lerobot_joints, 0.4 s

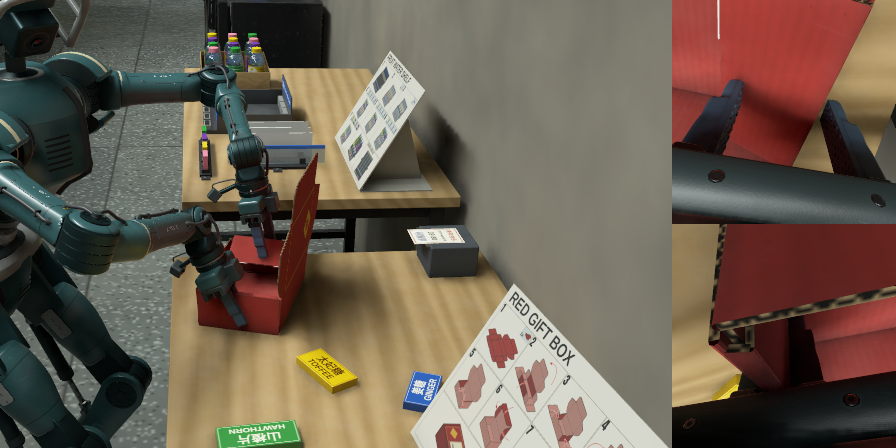R joints 79 33 -103 107 46 -72 87, 494 -111 809, 47 -2 -88, 4 100 -1, 9. L joints 90 32 -102 100 75 -73 69, 497 108 862, 23 -1 -97, 4 100 -1, 62. Torso joints 354. Base. Camera 842 -1582 1682, -11 91 -41, 99 13 4
{"right_j1.pos": 79.0, "right_j2.pos": 33.3, "right_j3.pos": -102.6, "right_j4.pos": 107.3, "right_j5.pos": 46.4, "right_j6.pos": -72.3, "right_j7.pos": 87.3, "right_grip.pos": 8, "left_j1.pos": 89.8, "left_j2.pos": 31.9, "left_j3.pos": -101.6, "left_j4.pos": 100.0, "left_j5.pos": 75.4, "left_j6.pos": -73.2, "left_j7.pos": 69.2, "left_grip.pos": 56, "t1.pos": 354.3, "forward.pos": 0.0, "left.pos": 0.0, "turn_left.pos": 0.0}

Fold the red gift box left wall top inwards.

{"right_j1.pos": 78.3, "right_j2.pos": 33.0, "right_j3.pos": -103.1, "right_j4.pos": 106.7, "right_j5.pos": 45.7, "right_j6.pos": -71.7, "right_j7.pos": 87.5, "right_grip.pos": 6, "left_j1.pos": 87.0, "left_j2.pos": 34.1, "left_j3.pos": -104.7, "left_j4.pos": 104.6, "left_j5.pos": 61.2, "left_j6.pos": -68.5, "left_j7.pos": 76.9, "left_grip.pos": 51, "t1.pos": 353.7, "forward.pos": 0.0, "left.pos": -0.1, "turn_left.pos": 0.0}
